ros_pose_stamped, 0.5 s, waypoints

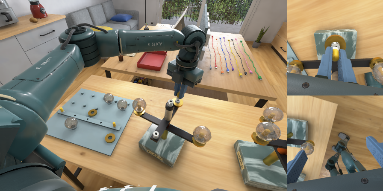R 330 -440 371, -1 -1 -100, -78 -62 1, 110. L 521 107 226, -1 0 -100, -35 -94 0, 12. Base. Head 28 42. Camera 103 39 581, 66 35 -67, 47 -88 0
right_pose: {position: {x: 0.3300, y: -0.4404, z: 0.3709}, orientation: {x: 0.900, y: -0.436, z: -0.004, w: 0.006}}
right_gripper: {position: 0.1100}
left_pose: {position: {x: 0.5209, y: 0.1070, z: 0.2265}, orientation: {x: 0.984, y: -0.176, z: -0.003, w: 0.001}}
left_gripper: {position: 0.0116}
base: {forward: 0.0000, left: 0.0000, turn_left: 0.000}
head: {pan: 0.488, tilt: 0.735}

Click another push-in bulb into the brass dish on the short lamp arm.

right_pose: {position: {x: 0.3300, y: -0.4406, z: 0.3708}, orientation: {x: 0.900, y: -0.436, z: -0.004, w: 0.006}}
left_pose: {position: {x: 0.5206, y: 0.1066, z: 0.2201}, orientation: {x: 0.984, y: -0.176, z: -0.003, w: 0.001}}
left_gripper: {position: 0.0000}
base: {forward: 0.0002, left: 0.0001, turn_left: 0.000}
